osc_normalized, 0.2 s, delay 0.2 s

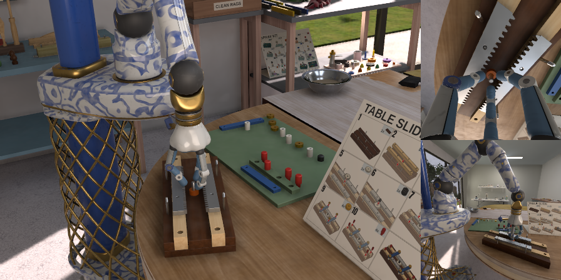R 402 -306 834, -1 0 -100, 85 53 0, 25, tips 0 -20 146, 18 10 147, -19 11 147. Base. Camera 937 -1207 1426, -43 80 -42, 89 45 -4

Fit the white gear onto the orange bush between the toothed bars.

[0.008, 0.010, 0.030, 0.000, 0.000, 0.000, 0.58, 0.000, -0.004, 0.006, 0.000, 0.000, 0.000, -0.006, -0.001, 0.000, 0.000, 0.000, 0.000]
